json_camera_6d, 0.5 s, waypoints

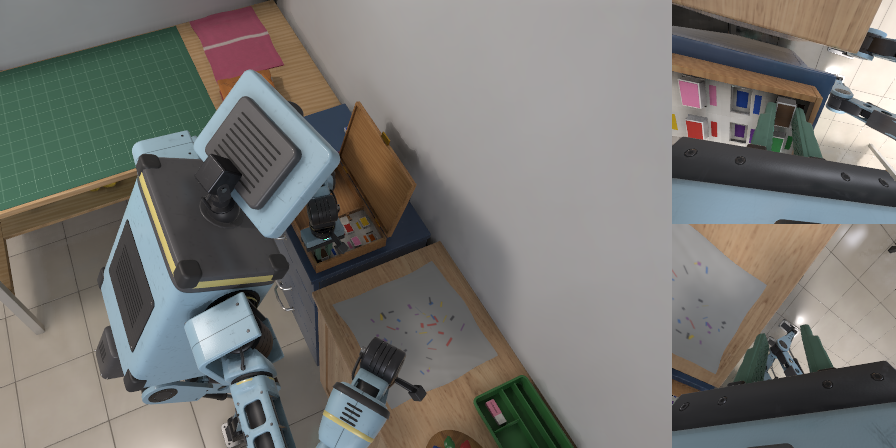R 90 378 1276, 0 56 83, -26 80 -54, 40. L -37 82 1634, 0 56 83, -91 35 -24, 21. Base. Camera 1445, 1 -56 -83
{"right": {"position": [0.090, 0.378, 1.276], "rotation": [0.965, 0.220, -0.143, -0.262, 0.802, -0.537], "gripper": 0.040}, "left": {"position": [-0.037, 0.082, 1.634], "rotation": [0.423, 0.752, -0.505, -0.906, 0.348, -0.240], "gripper": 0.021}, "base": [0.000, 0.000, 0.000]}

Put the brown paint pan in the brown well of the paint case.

{"right": {"position": [0.090, 0.378, 1.276], "rotation": [0.965, 0.222, -0.140, -0.262, 0.800, -0.539], "gripper": 0.040}, "left": {"position": [-0.037, 0.082, 1.637], "rotation": [0.416, 0.753, -0.509, -0.909, 0.344, -0.234], "gripper": 0.000}, "base": [0.000, 0.000, 0.000]}
